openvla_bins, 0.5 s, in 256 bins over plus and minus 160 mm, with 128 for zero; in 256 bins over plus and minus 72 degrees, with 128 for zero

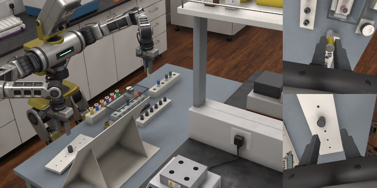R -338 161 1631, 6 86 51, -87 -20 44, 40. L 35 -123 1911, 7 86 51, -79 -27 55, 15. Base. Camera 1071, -7 -86 -51

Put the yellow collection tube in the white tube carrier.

128 128 128 128 128 128 92 73 179 102 128 128 128 23 128 128 128
